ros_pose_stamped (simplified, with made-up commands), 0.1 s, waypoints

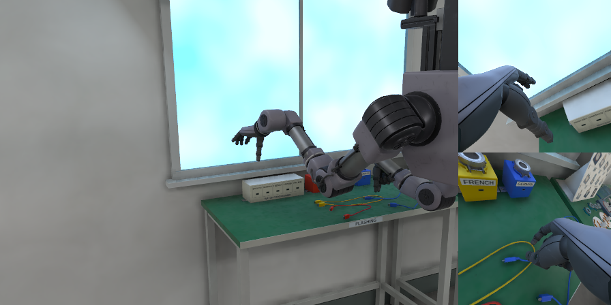R 541 -301 42, -6 21 -98, 40 -89 -21, 0, tips 23 44 123, 23 80 126, 5 36 72, -11 33 67, -26 32 63. L 749 173 234, 40 0 -91, -91 0 -40, 96, tips 15 12 123, 26 -105 124, 5 -106 125, -16 -106 122, -40 -102 103. Base. Camera -588 954 555, 87 -45 -21, -46 -89 -4
right_pose: {position: {x: 0.5415, y: -0.3013, z: 0.0425}, orientation: {x: -0.972, y: -0.208, z: 0.007, w: 0.108}}
right_gripper: {position: 0.0000}
right_thumb: {thumb_x: 0.0227, thumb_y: 0.0440, thumb_z: 0.1228}
right_index: {index_x: 0.0235, index_y: 0.0801, index_z: 0.1256}
right_middle: {middle_x: 0.0050, middle_y: 0.0356, middle_z: 0.0724}
right_ring: {ring_x: -0.0106, ring_y: 0.0327, ring_z: 0.0673}
right_little: {little_x: -0.0258, little_y: 0.0317, little_z: 0.0625}
left_pose: {position: {x: 0.7487, y: 0.1725, z: 0.2343}, orientation: {x: -0.691, y: 0.692, z: -0.146, w: 0.146}}
left_gripper: {position: 0.0960}
left_thumb: {thumb_x: 0.0151, thumb_y: 0.0120, thumb_z: 0.1231}
left_index: {index_x: 0.0259, index_y: -0.1054, index_z: 0.1244}
left_middle: {middle_x: 0.0050, middle_y: -0.1062, middle_z: 0.1253}
left_ring: {ring_x: -0.0161, ring_y: -0.1063, ring_z: 0.1217}
left_little: {little_x: -0.0397, little_y: -0.1020, little_z: 0.1032}
base: {forward: 0.0000, left: 0.0000, turn_left: 0.000}

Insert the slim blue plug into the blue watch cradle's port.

right_pose: {position: {x: 0.5416, y: -0.2968, z: 0.0385}, orientation: {x: -0.960, y: -0.263, z: -0.034, w: 0.092}}
right_thumb: {thumb_x: 0.0229, thumb_y: 0.0442, thumb_z: 0.1233}
right_index: {index_x: 0.0232, index_y: 0.0788, index_z: 0.1256}
right_middle: {middle_x: 0.0050, middle_y: 0.0352, middle_z: 0.0720}
right_ring: {ring_x: -0.0103, ring_y: 0.0331, ring_z: 0.0670}
right_little: {little_x: -0.0252, little_y: 0.0315, little_z: 0.0632}
left_pose: {position: {x: 0.7485, y: 0.1725, z: 0.2350}, orientation: {x: -0.691, y: 0.692, z: -0.146, w: 0.146}}
left_thumb: {thumb_x: 0.0150, thumb_y: 0.0120, thumb_z: 0.1231}
base: {forward: -0.0001, left: -0.0001, turn_left: 0.000}
